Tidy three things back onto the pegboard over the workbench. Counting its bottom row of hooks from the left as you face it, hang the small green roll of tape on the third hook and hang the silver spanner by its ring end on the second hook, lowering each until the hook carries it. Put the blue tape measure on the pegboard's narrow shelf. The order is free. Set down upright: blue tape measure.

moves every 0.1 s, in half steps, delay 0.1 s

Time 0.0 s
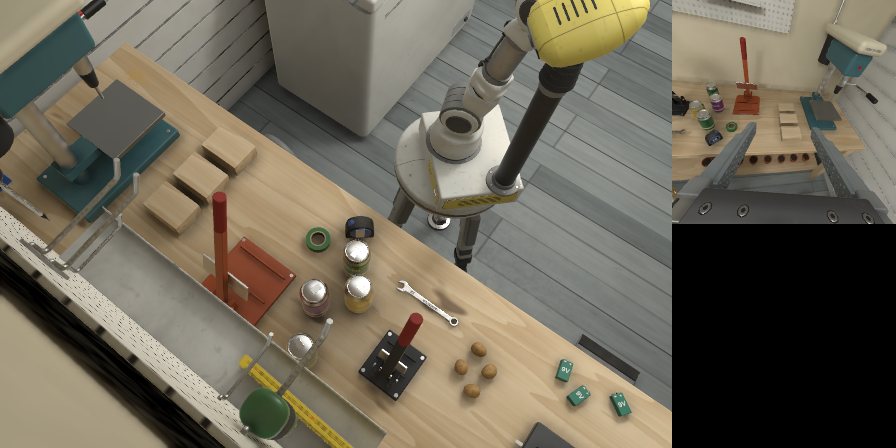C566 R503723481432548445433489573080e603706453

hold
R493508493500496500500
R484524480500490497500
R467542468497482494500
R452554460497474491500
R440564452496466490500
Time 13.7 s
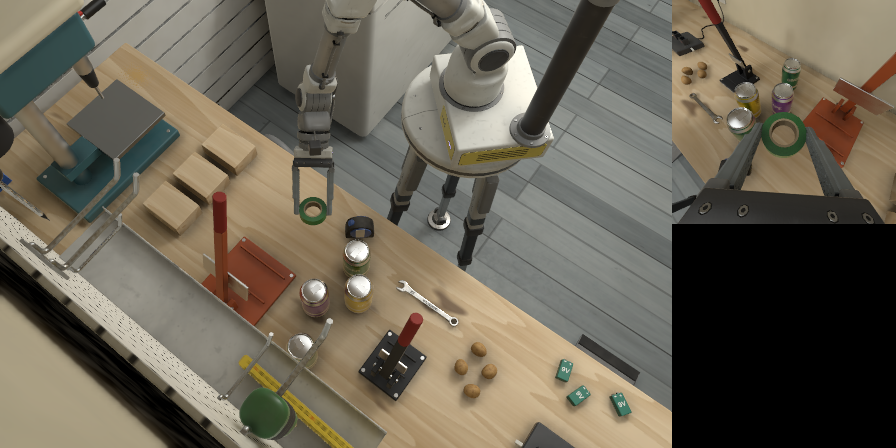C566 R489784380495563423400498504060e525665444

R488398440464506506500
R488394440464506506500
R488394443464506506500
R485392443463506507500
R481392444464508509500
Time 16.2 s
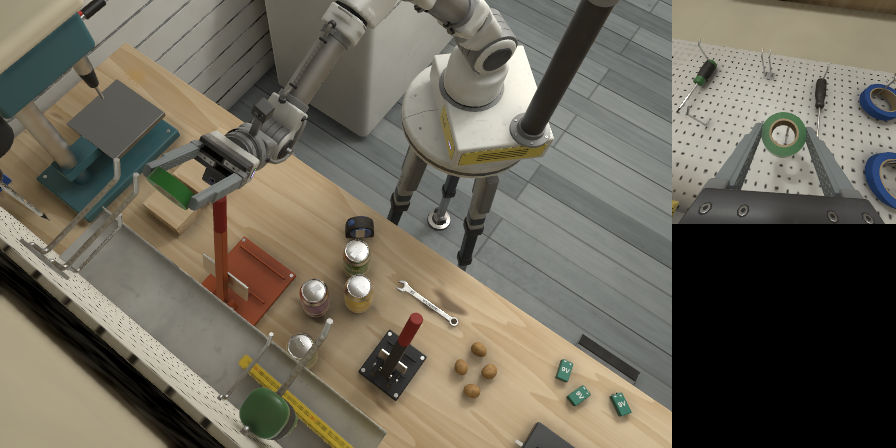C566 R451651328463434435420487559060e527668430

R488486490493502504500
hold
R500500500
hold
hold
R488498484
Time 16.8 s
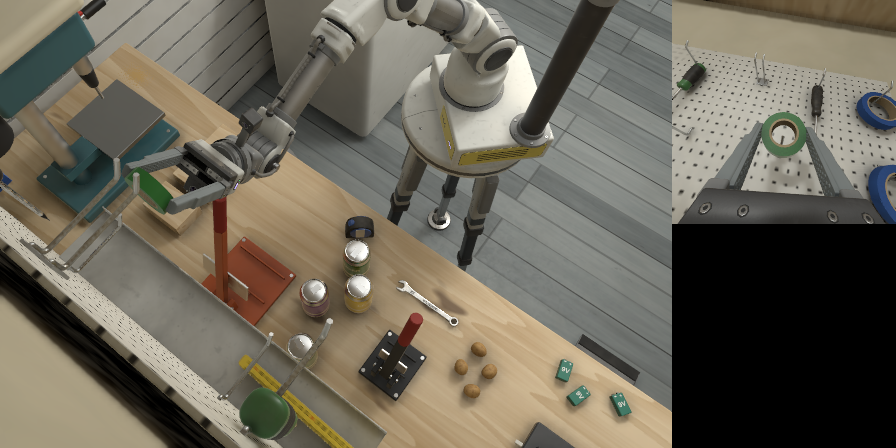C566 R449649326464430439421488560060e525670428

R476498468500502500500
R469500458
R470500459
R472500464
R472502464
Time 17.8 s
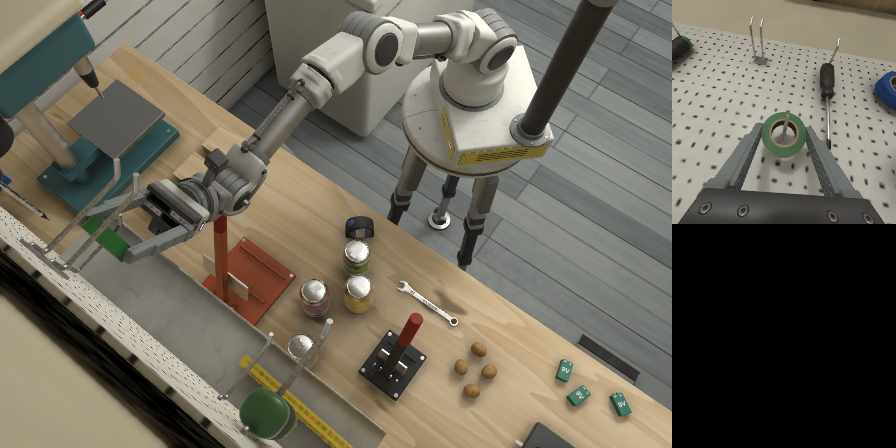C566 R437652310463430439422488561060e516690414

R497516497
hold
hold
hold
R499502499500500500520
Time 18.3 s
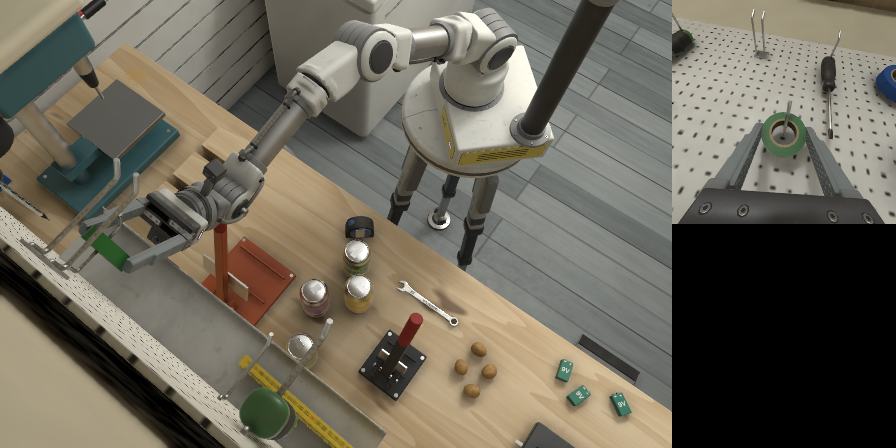C566 R436654310463430439422488561060e515691413

hold
hold
R501500501
hold
R500500500
hold
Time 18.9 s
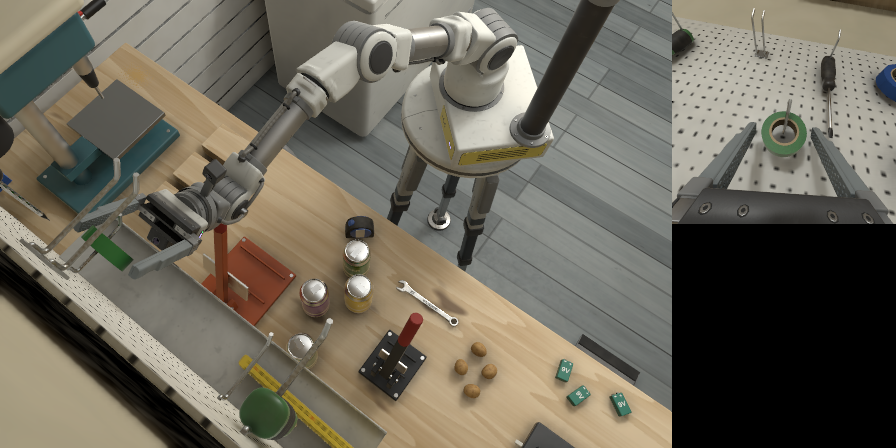C566 R436655310463430439422488561080e515691413

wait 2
R513502517
R530506538
R549508564501500499500
R558520574504498499500
R562542576510494493500
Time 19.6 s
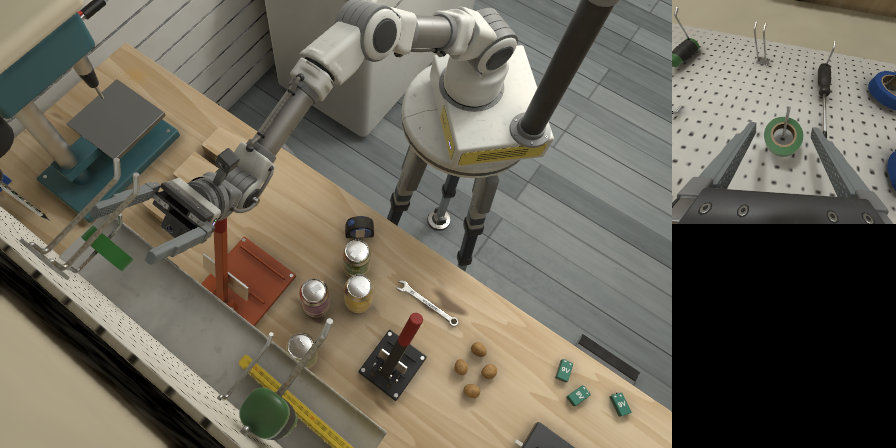C566 R443657318463431438422488561080e519678425

R558564569519488488500
R554582561522486485500
R550592554522486485500
R549600550522488485500
R548600551522488485500e527474529
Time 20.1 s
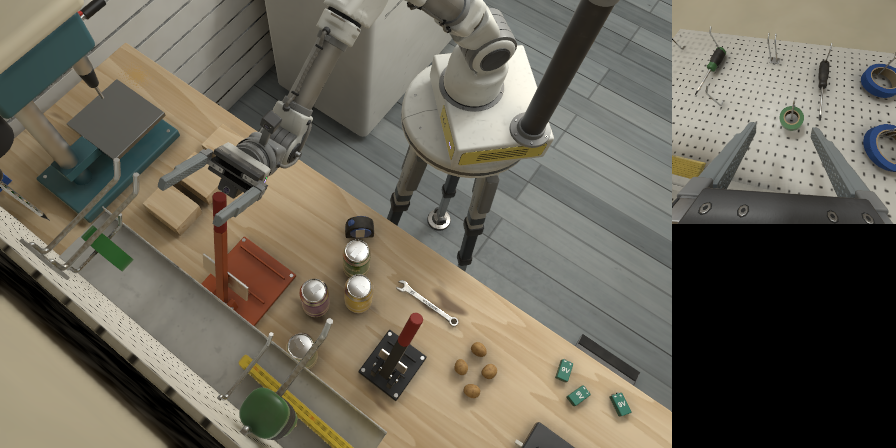C566 R457675335463445425415488551080e528664440

R548600551520488487500
R546600550520488487500
R545602548522488488500
R548604551523488487500
R548602551522488488500
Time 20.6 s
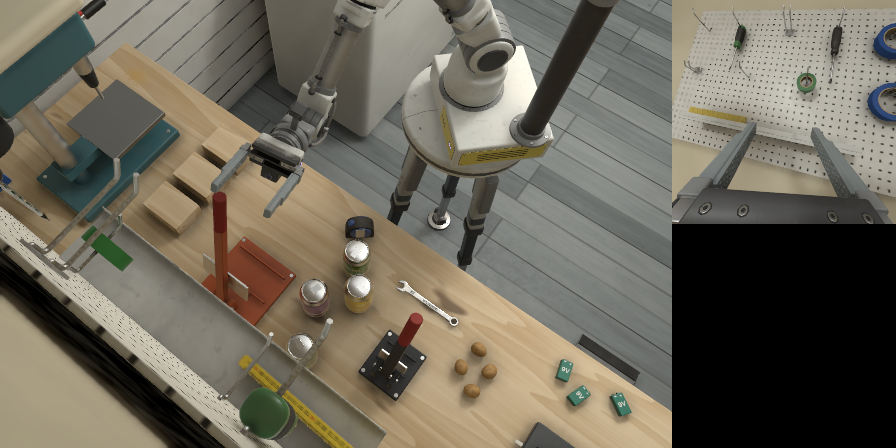C566 R469701348465465413409489541080e532660446

R548600551522490488500
R545600551523490490500
R546600553523490490500
R546602553523490490500
R546602553523490490500
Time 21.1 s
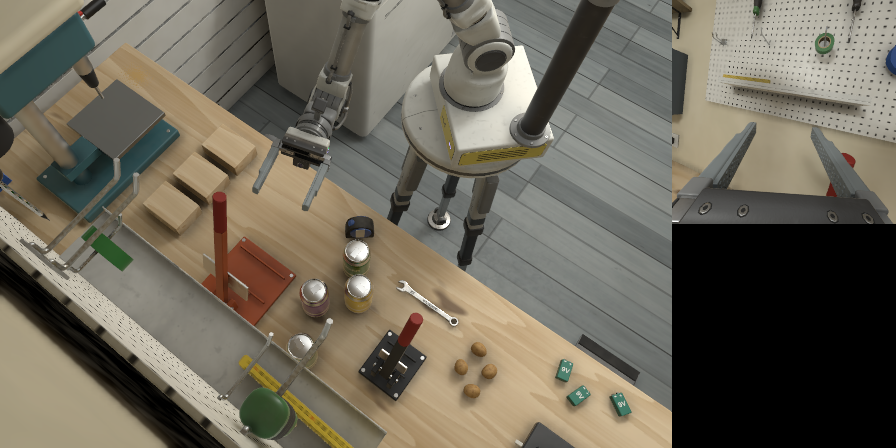C566 R481726361470486406405492531080e530661450

R546602555522490491500
R546600555523490492500
R546600555523490492500
R546600555523490492500
R545602557523490492500
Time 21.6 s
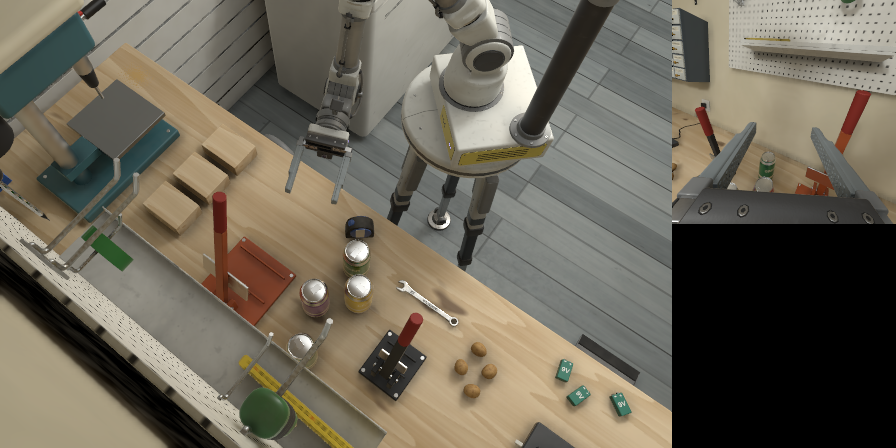C566 R493751375478506403403494522080e523666454

R545600557523492492500
R545598557521492494500
R545600557523490495500
R543600555523490495500
R543602555523492495500
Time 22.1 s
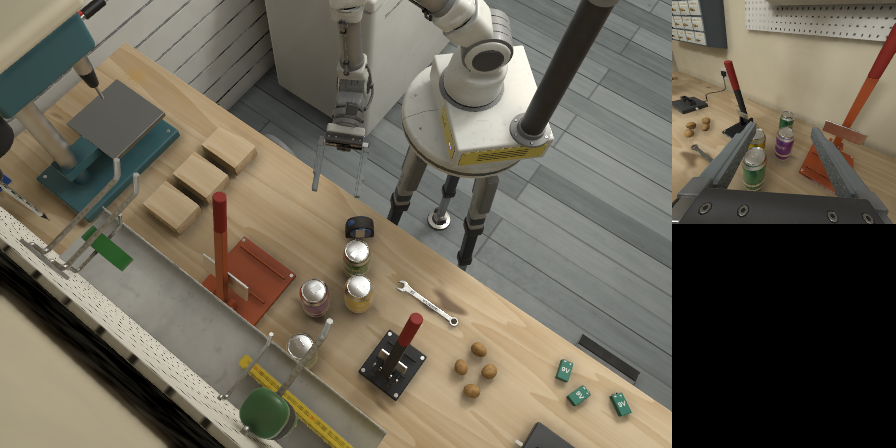C566 R504777390486526404401495513080e512677458

R543604553523492495500
R541604550524492494500e458560498
R537602542524490494500e462560489
R533594532523490495500
R521574516519492496500
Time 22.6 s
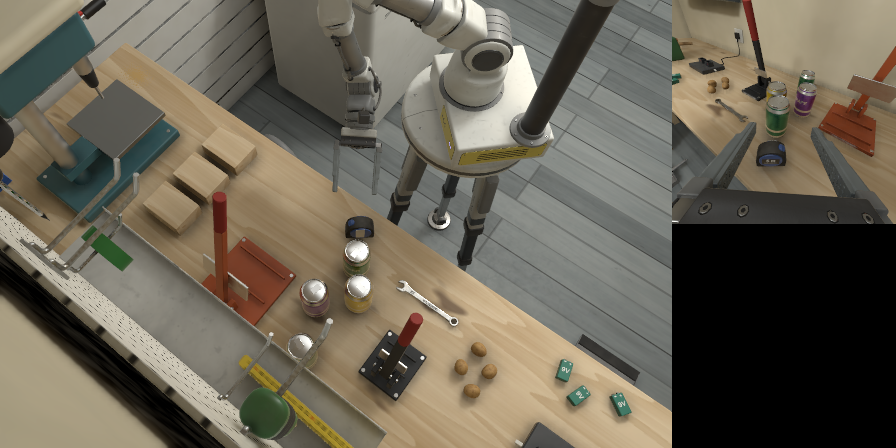C566 R515803402494544411400498505080e501692458

R513550505513496496500
R506528500509498497500
hold
hold
hold
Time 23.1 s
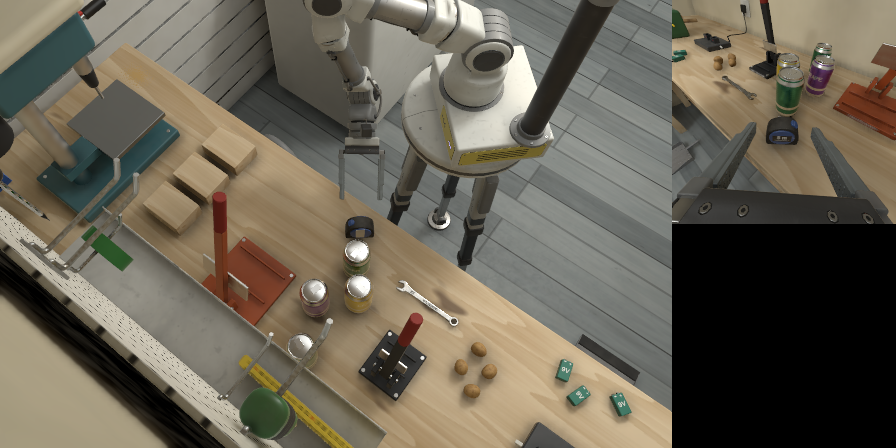C566 R517812403498551414400500502080e500696455

R501512486500498500500
R500526470
R500542453501496499500
R499548446501494499500
R500548453
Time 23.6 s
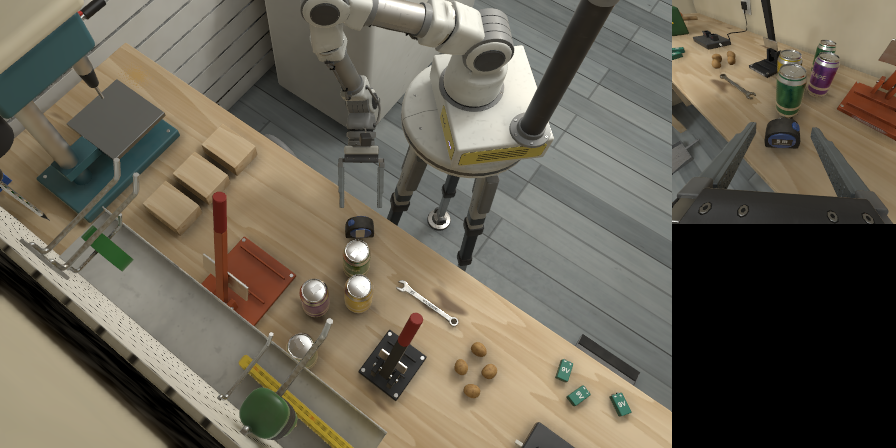C566 R517818397500552414400500500080e497703450

R500542465500498500500
R500538473
R499536476
R501534480
R501528486
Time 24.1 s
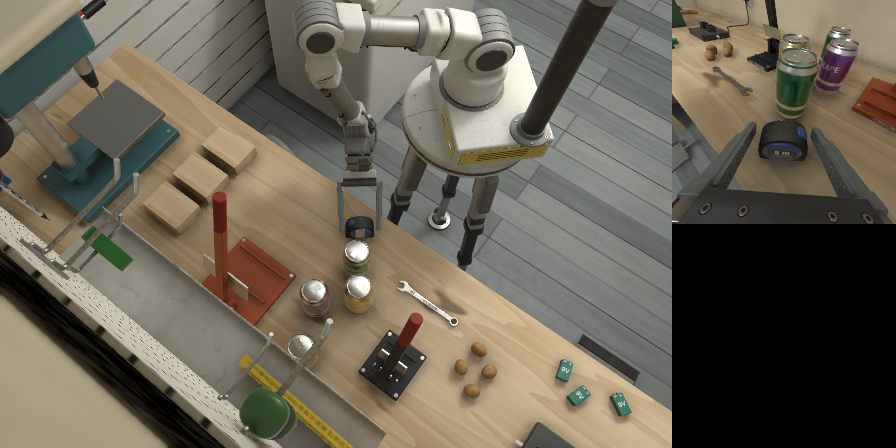C566 R517828388502552414400500498080e494714444

R500516492
hold
hold
hold
R499500501500498500460
R500500500500498500460
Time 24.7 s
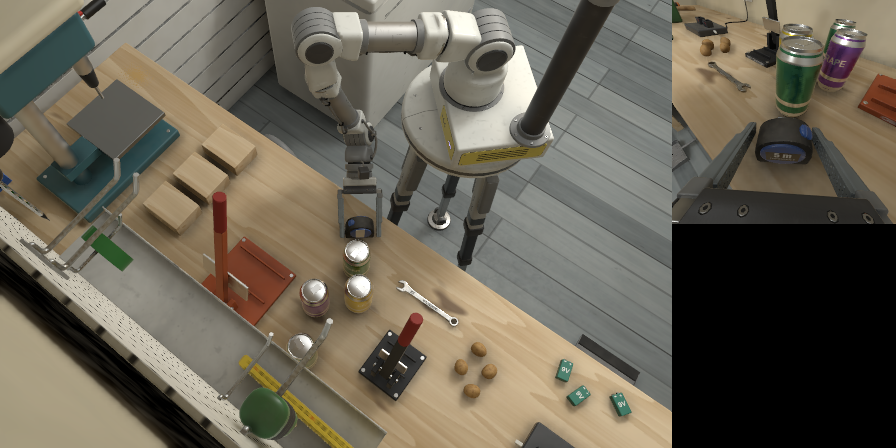C566 R517831387502552414400500498080e494716444

R500500500500500500460
R500500500500500500490
R500500500500500500490
R500500500500500500490
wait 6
R500478500
R500452500
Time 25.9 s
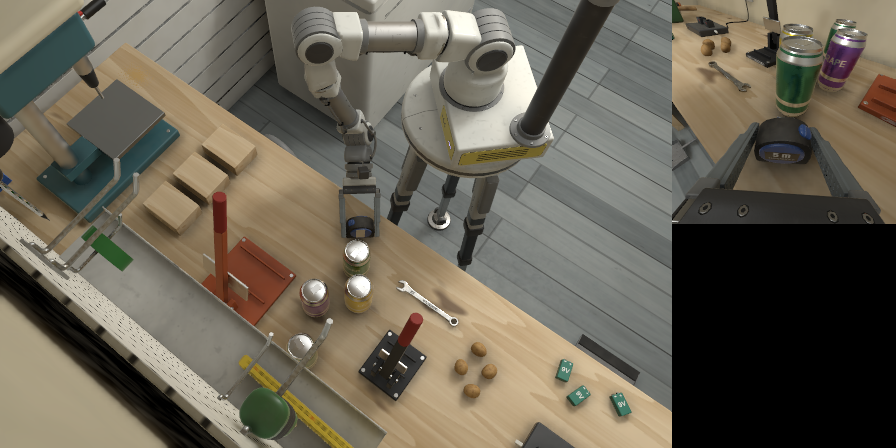C566 R517830387502552415400500498071e494715444

R496422498500502500500
R492404497499506501500
R482390489499510501500
R475390482497512500500
R470390471497514500500
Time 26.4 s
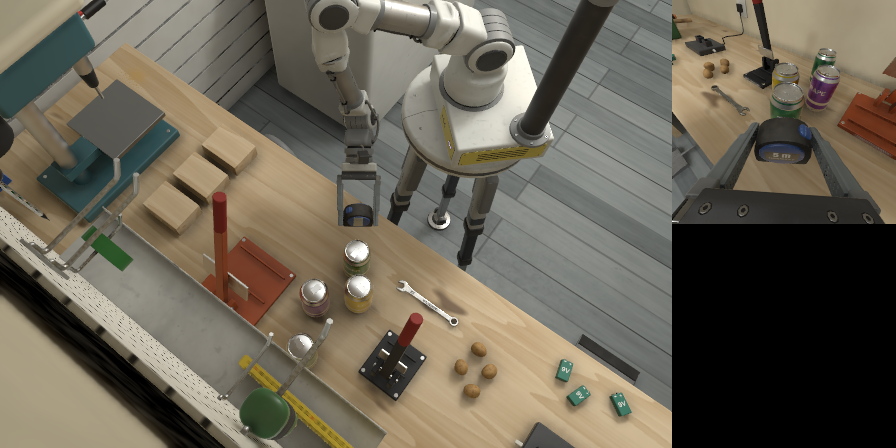C566 R514806385497552414400500504071e504689446

R466394466499518501500
R466394461499518501500
R466396455499518501500
R465396451499518501500
R467398449499518501500
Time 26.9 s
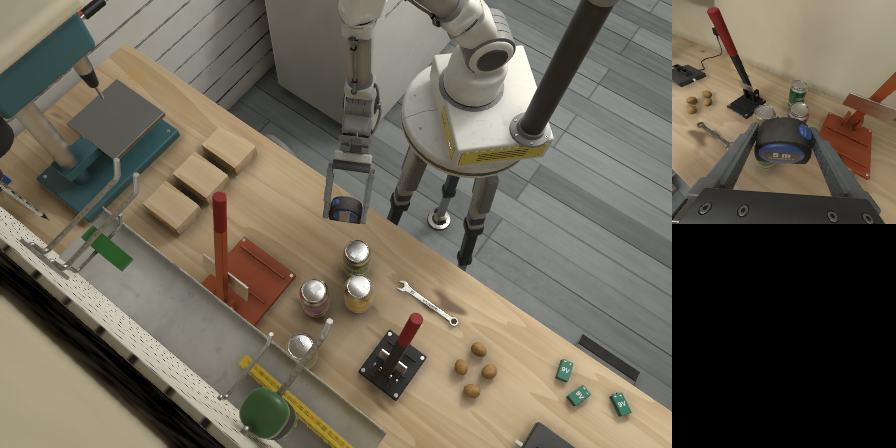C566 R505780375483551416402499519071e526664445

R465400448499520501500
R467402446499520501500
R468402442499518501500
R467402441499518501500
R468406439500518500500
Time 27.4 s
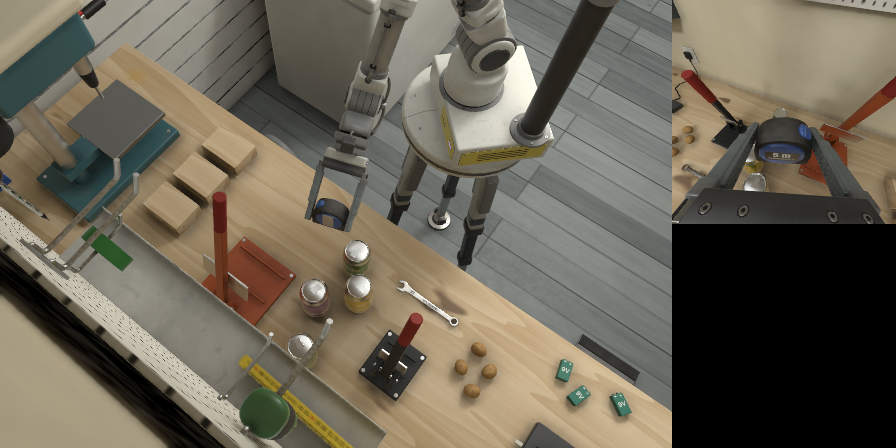C566 R497755360469551419406499535071e549651445

R468404439500518500500
R470404441500518500500
R470404441499516501500
R468404439499516501500
R470406441500514500500
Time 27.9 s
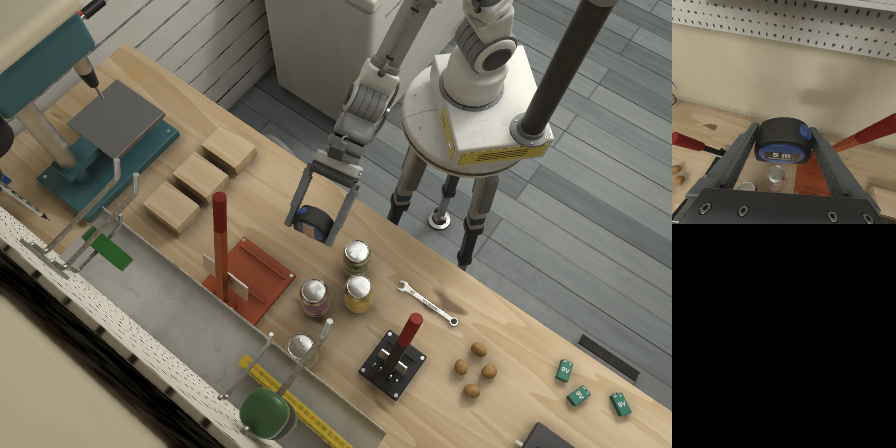C566 R489732345457551425413499549071e560648445

R470402441500512500500
R468402442500512500500
R467402444500512500500
R467400446500510500500
R467398449500506500500
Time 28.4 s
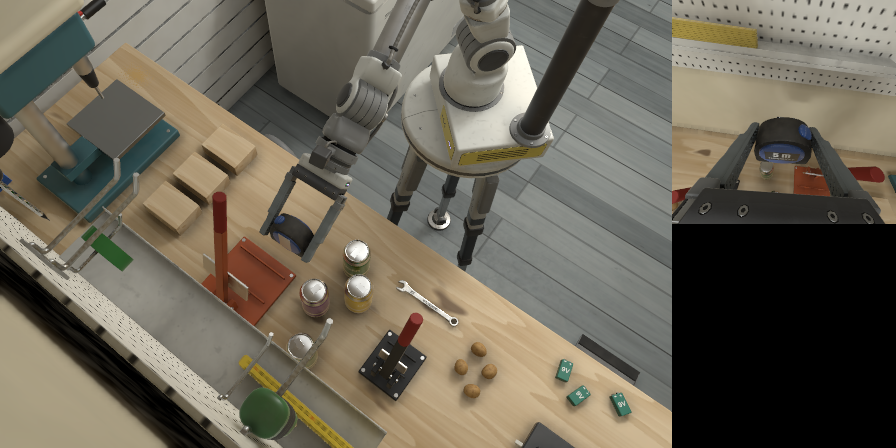C566 R481707330450552430418499558071e553650446

R465400451499504499500e455520481
R460406448499504499500e453524467
R456412440e445534453
R442440431499504501500e434548435
R432472421e432564418
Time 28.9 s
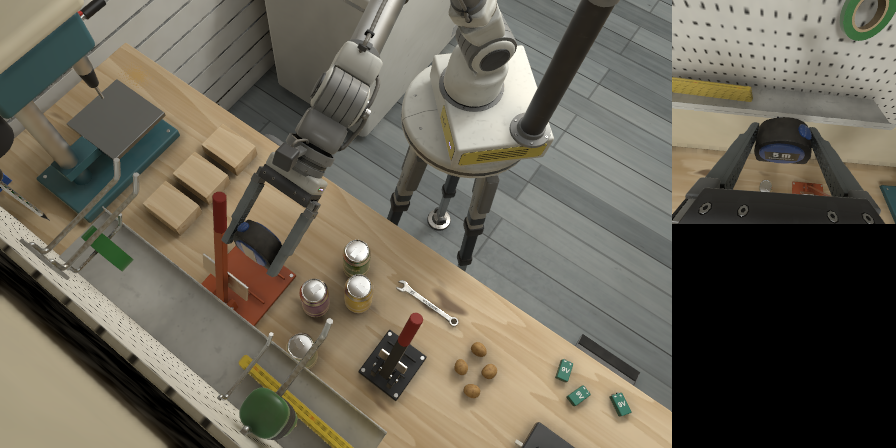C566 R470686316448553432420500560071e539658436

R432496418
R439504426
R454502445
R469500461
R485498481
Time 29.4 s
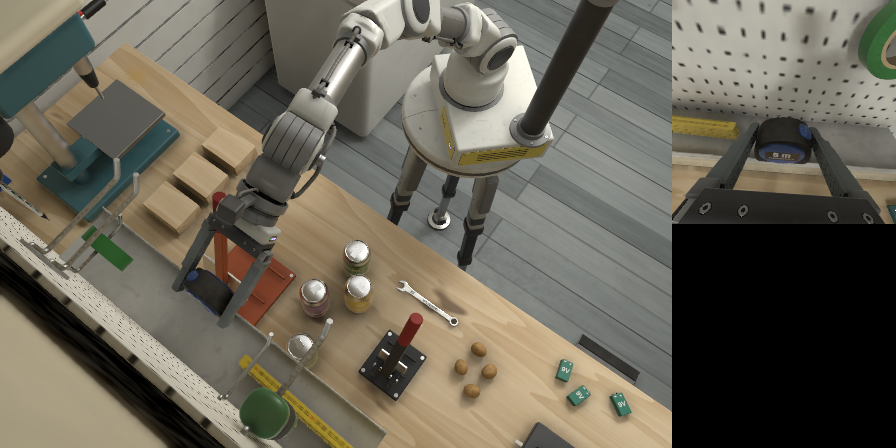C566 R456686299448552432421500561071e528675416

R495496494
R499496501
hold
hold
R500500500
R497502497
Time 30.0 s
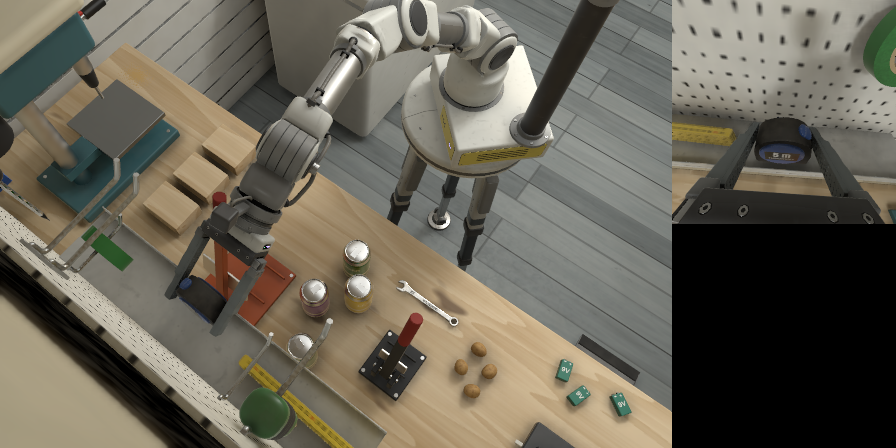C566 R456686298448552432421500561071e528676414

R495504494
R495506491
R496506493
R496504493
R495504494
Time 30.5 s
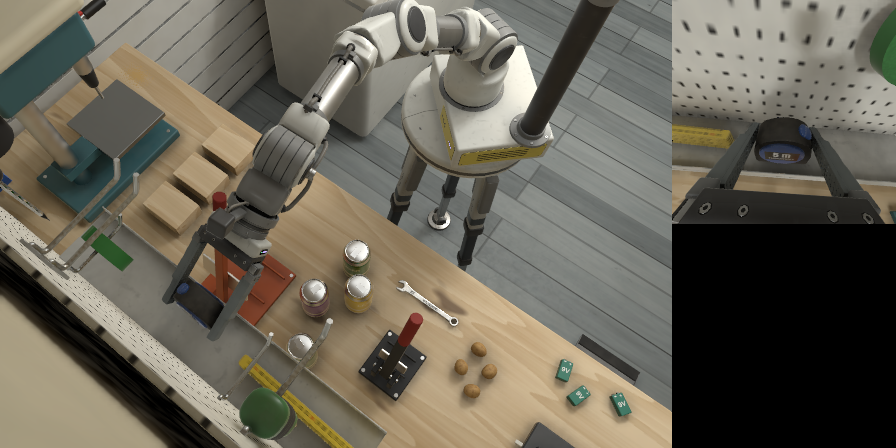C566 R454688297448552432421500561071e527678412

R493506493499502499500
R495506494
R496504493
R497506494
R499510496
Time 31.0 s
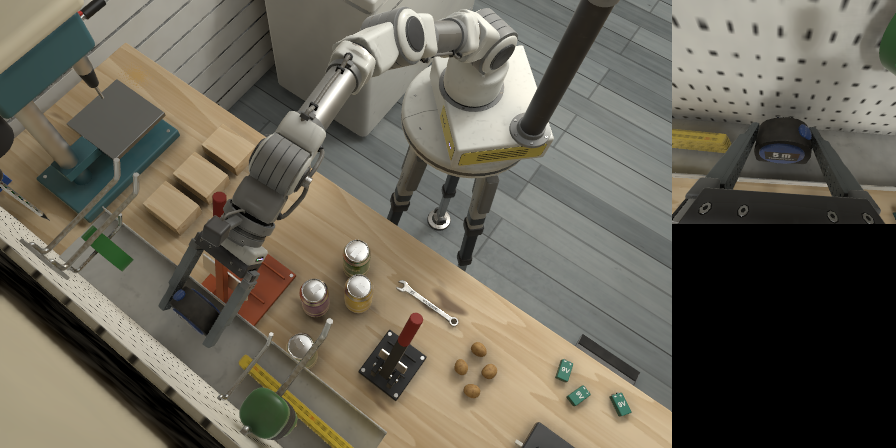C566 R453689295447552432421500562071e527681409

R500510500
R500510503
R500510503
R500510500
R500510500
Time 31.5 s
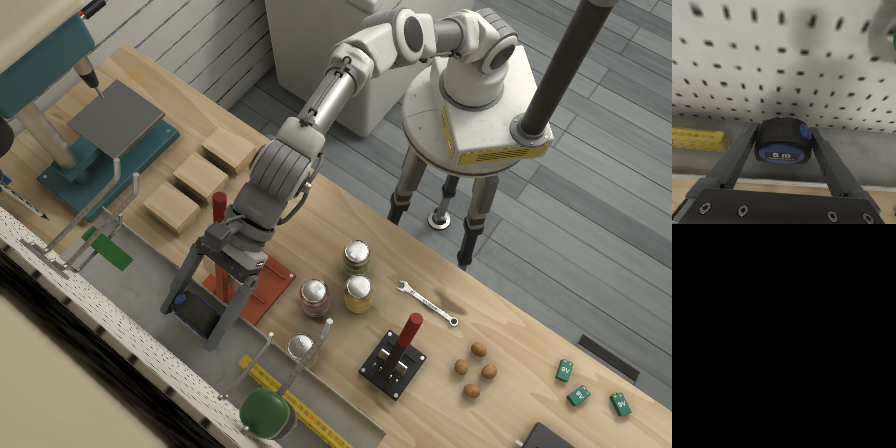C566 R453692294447552432421500562071e526681410

R501510501
R500512503
R500512503
R500498500
hold
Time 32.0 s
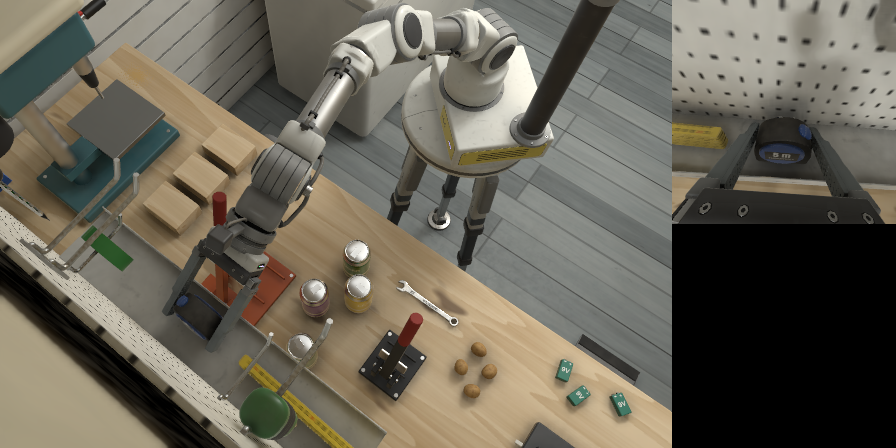C566 R453694295447551432421500562072e526680411

hold
hold
hold
hold
R500500500500500500510
hold
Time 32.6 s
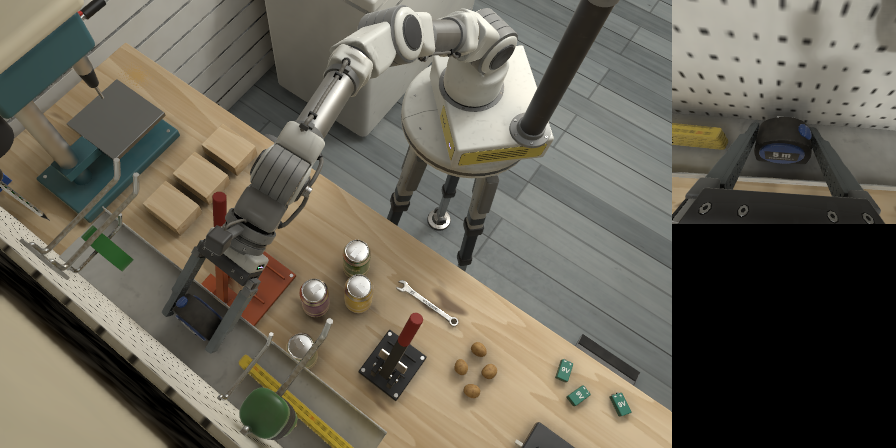C566 R453694294447552432421500562071e526680411

hold
R500502500
hold
hold
R511488515
R523474531
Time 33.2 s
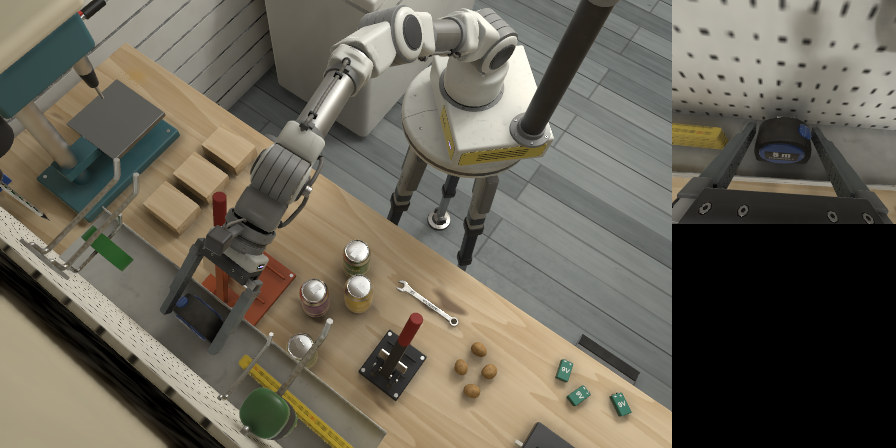C566 R453694295447552432421500562080e526679412

R538454550500498500500
R547450560500496500492
R561470563500490500500
R569502559501482499493
R570542547501478499500
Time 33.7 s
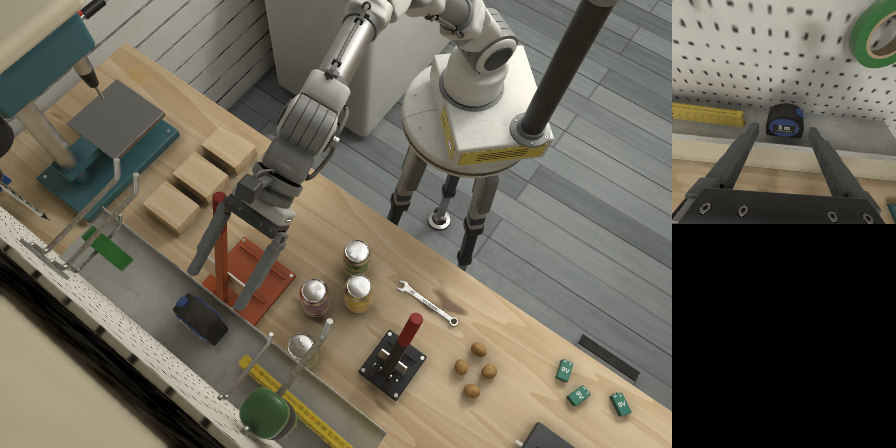C566 R466686309452551429417500556065e532663432

R567574534500476497496
R566594527500476497500
R561598525499476499496
R560598523500474500500
R560594523501474499496
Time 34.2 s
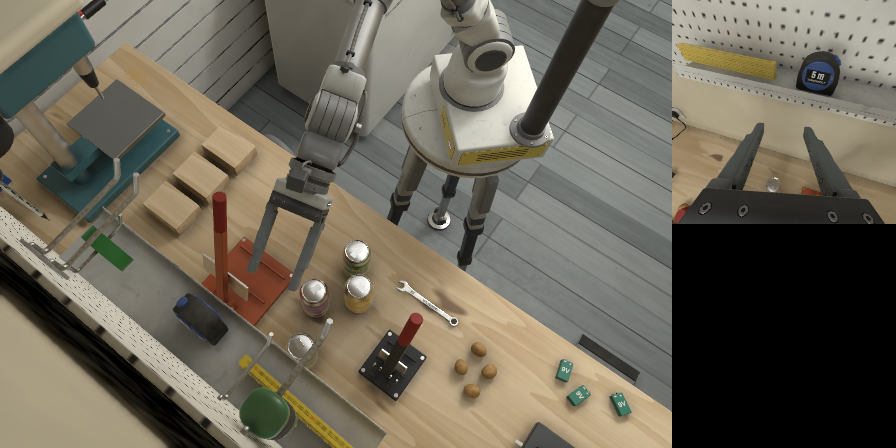C566 R483708317468551420408501538057e532660447

R560594523501474499500
R563598524503474500496
R563596524503472500500
R564598525506470500496
R561596525504470502500
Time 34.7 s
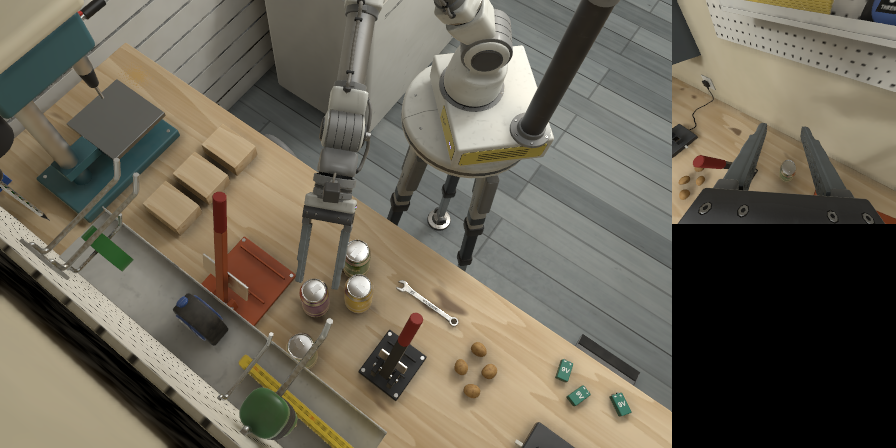C566 R498732323487553416401500515045e523666454

R564596525504470502500
R566596524506468500500
R564594525506468500500
R566596527507468502500
R568594524507468505500e447572505
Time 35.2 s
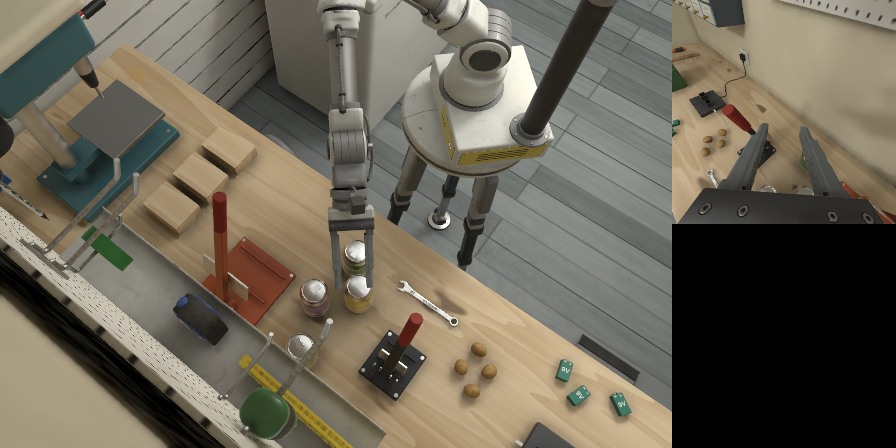C566 R515756330509556418401498488045e509681458

R570596525508466503500e448580499
R568596527508466503500e449588498
R568594524508466503500e455590493
R570594522508468503500e461590487
R570596522510468505500e468586480
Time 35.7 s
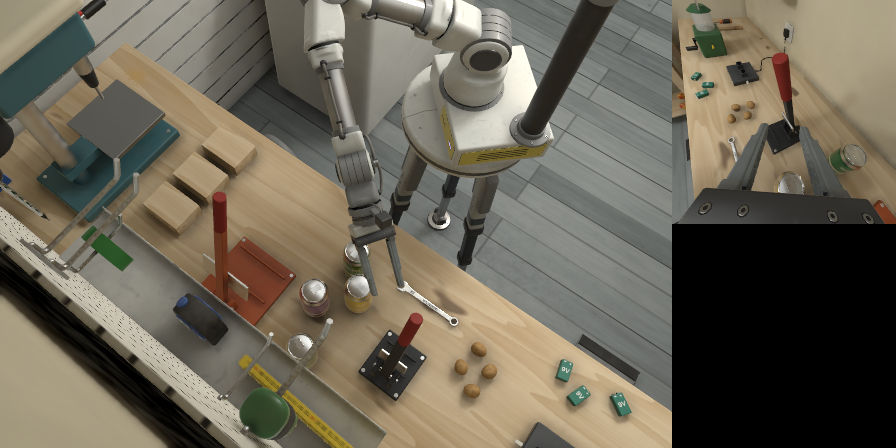C566 R532780336529562427408497460045e497702456

R568596524510468505500e474580475
R569596521510468505500e480578467
R569596518510468505500e485574460
R567596517510468505500e492572450
R563594515511468506500e496570449
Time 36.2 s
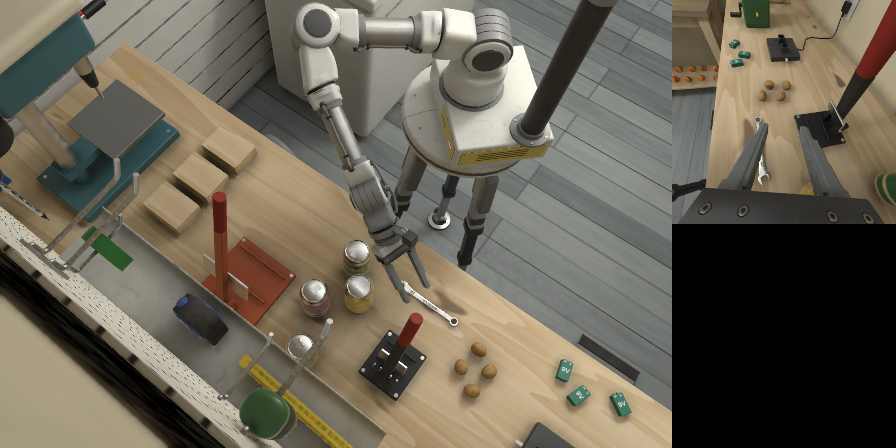C566 R550805341545569443423497436045e492722447

R558588512510472505500e500568450
R549582509508474503500e503560453
R534562504506480503500e504548463
R521542502506486503500e505538476
R510522499503492503500e503522486
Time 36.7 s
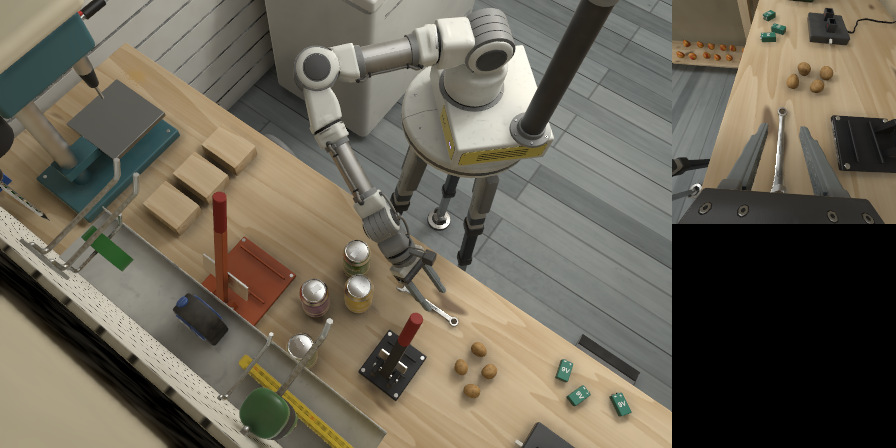C566 R561823343553574458438500421045e493737437

Re502504493
hold
hold
hold
R503518497
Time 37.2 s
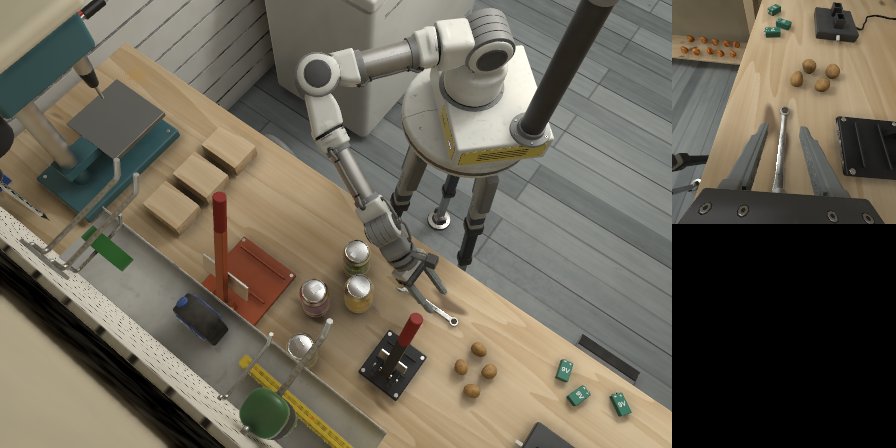C566 R561824343553574459439500420045e493737436

R507536493500502500495
R510546493
R509544492500500500493
R506540495
R504532496
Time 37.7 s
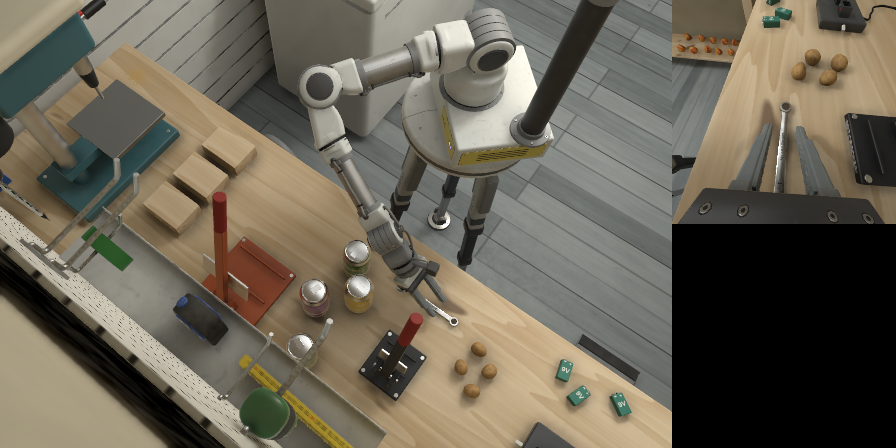C566 R563834341553574459439500421034e495744432

R501518499500502500500
hold
R500500500500500500500
hold
hold
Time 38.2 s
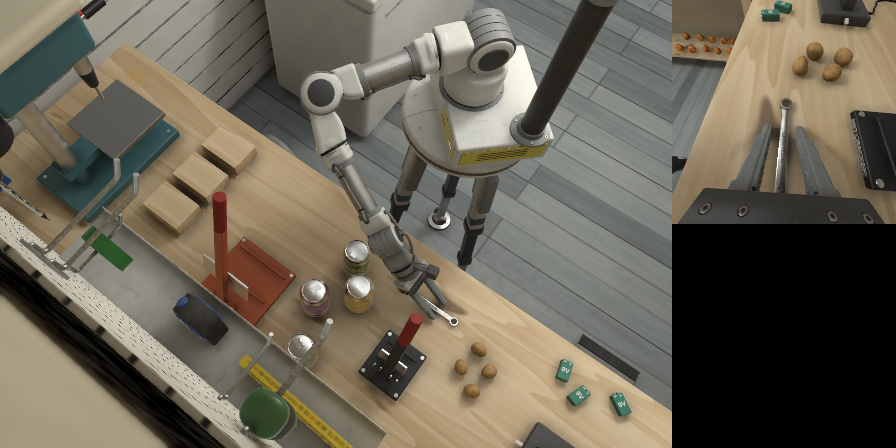C566 R563836341553574459439500421034e495745432

R500500500500500500466
hold
hold
hold
hold
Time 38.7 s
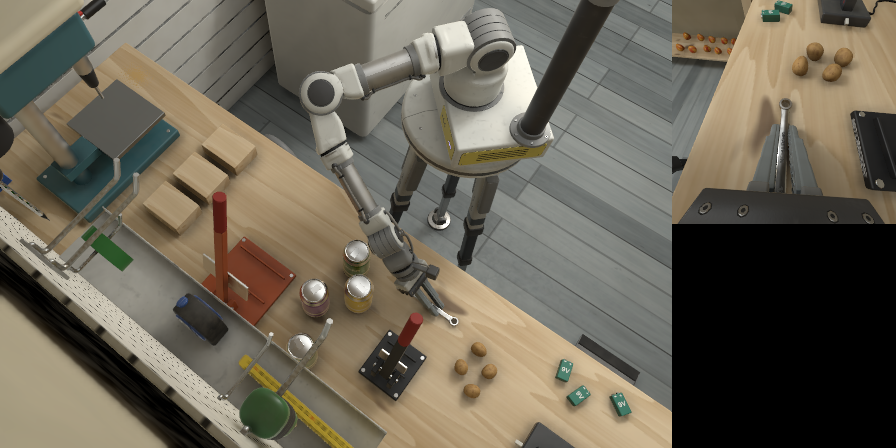C566 R563836341553574459439500421012e495746432

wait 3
R500478500
R499450499500502500500
R499418499497506500500
R499398501497510500500
R498388504497514500500
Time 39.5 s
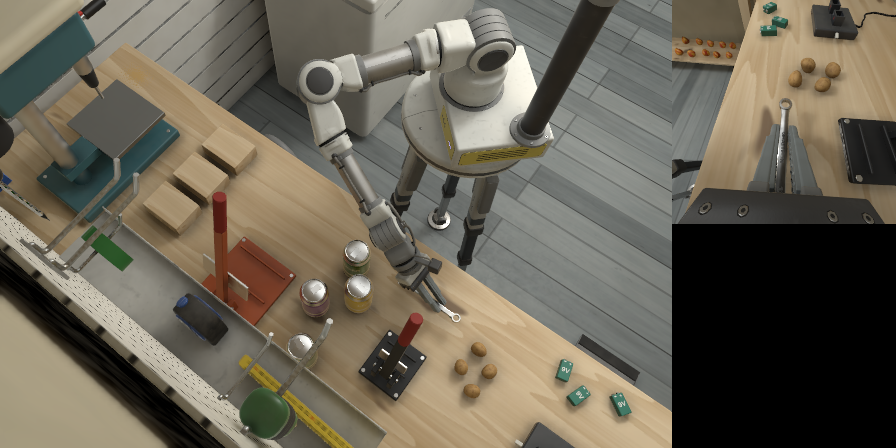C566 R563822341551574456436499423012e494733433

R497380506497520500500e514360515
R495382507499524499500e529348514
R494382505499524499500
R492382500499524501500
R487382495499526501500
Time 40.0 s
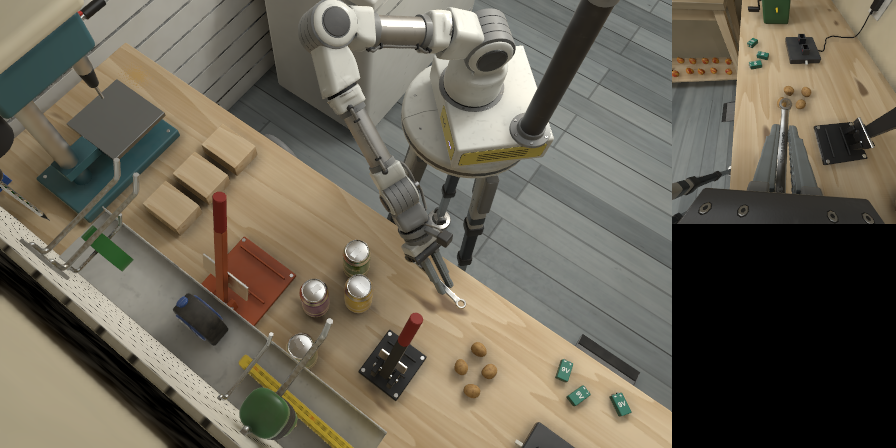C566 R561792342541573445422498438012e502695438

R485382490499528501500
R479382486499530501500
R475382482497530503500
R474384478497532503500
R470384473496532504500
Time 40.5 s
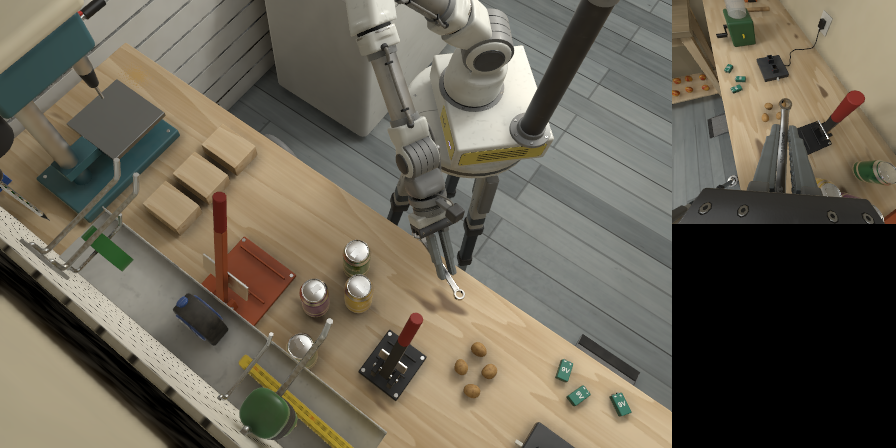C566 R556762338524573436408495461012e519670448

R467386470493532504500e580432530
R463388466493534504500e583438524
R460388463490534504500e584444517
R458388460490534504500
R455390457487534504500
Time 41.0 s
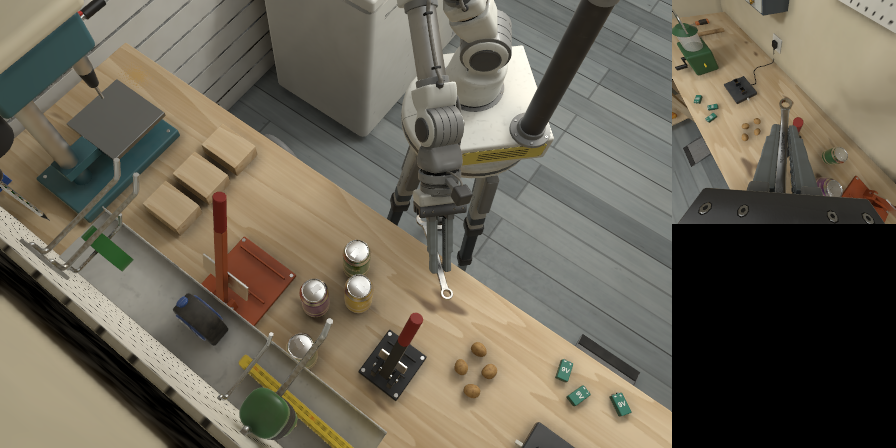C566 R547733330501569427401490489012e539655454

R454392456486532505500
R452392454484532506500
R449392454483532505500
R449394451480532505500
R447396451479530506500
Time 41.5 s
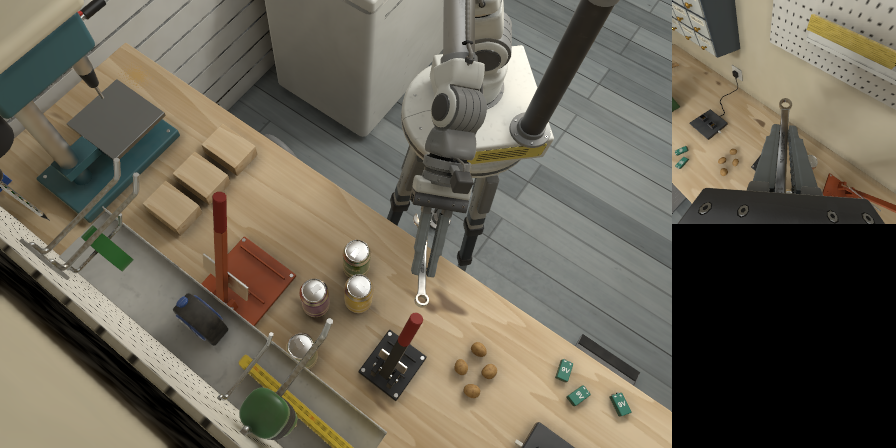C566 R534706318477558422403487519012e556648451

R448396453479528506500
R444394454476526506500
R444394454474526508500
R444396454473524509500
R442396453471524507500
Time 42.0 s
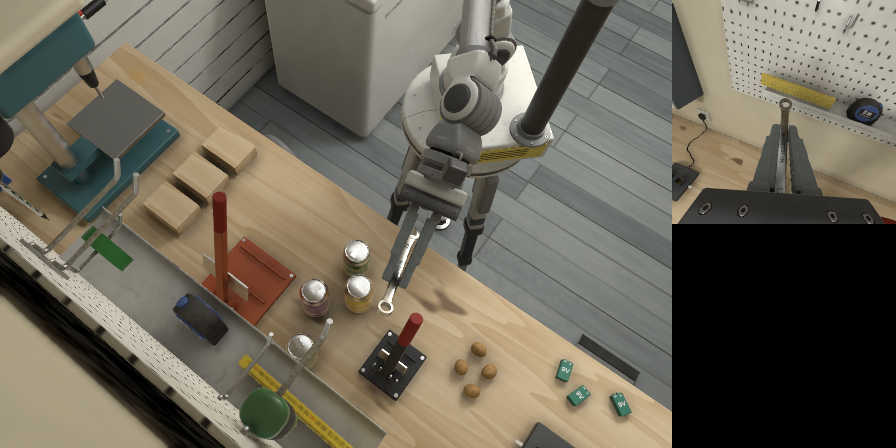C566 R521679306456540419410489543012e561648442

R441396451469524507500
R441400451469522507500
R445406453470520509500
R446416457473518506500
R459440467480516505500
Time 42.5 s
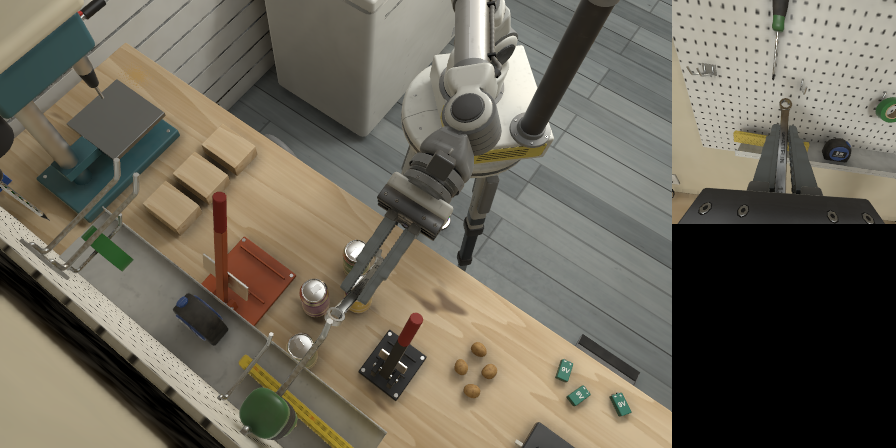C566 R506655294440517422420497561012e554653428

R471462478486512505500
R486482488491506503500
hold
hold
hold
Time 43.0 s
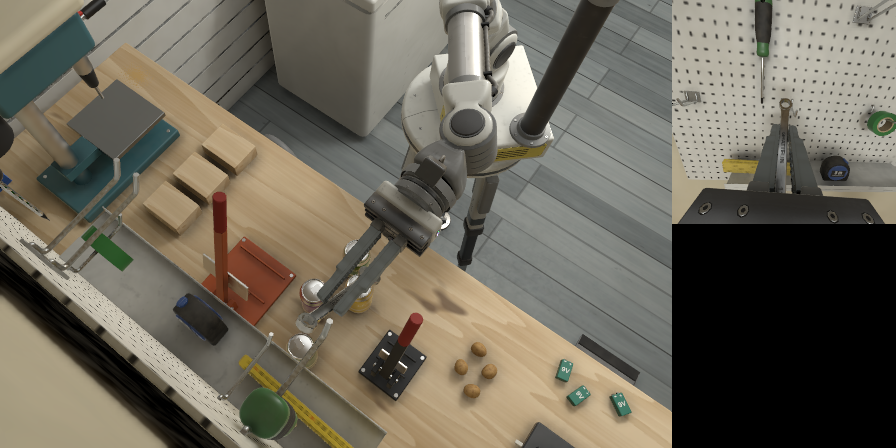C566 R502650291436510424424501565012e553656423

hold
R485502498
R468504497501500501500
R456510497
R461512496
R475512496
